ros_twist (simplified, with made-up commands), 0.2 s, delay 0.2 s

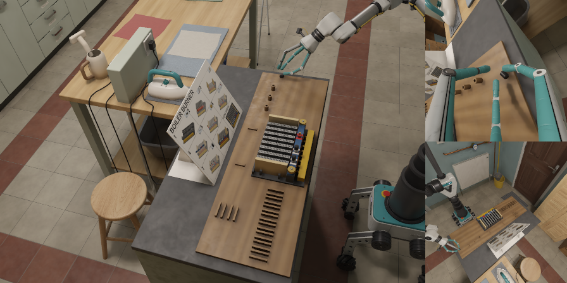R 680 -270 59, 63 33 -71, -63 -33 -71, 30, tips 0 -21 199, 19 10 200, -19 11 199. Base. Camera 484 1201 1202, 25 -62 -74, -95 -29 -7

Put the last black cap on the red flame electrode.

twist: {linear: {x: 0.000, y: 0.003, z: -0.071}, angular: {x: 0.00, y: 0.00, z: 0.05}}
gripper: {position: 0.030}
thumb: {thumb_x: 0.000, thumb_y: 0.000, thumb_z: 0.000}
index: {index_x: 0.000, index_y: 0.000, index_z: 0.000}
middle: {middle_x: 0.000, middle_y: 0.000, middle_z: 0.000}
cmd_vel: {linear: {x: 0.000, y: 0.000}, angular: {z: 0.00}}
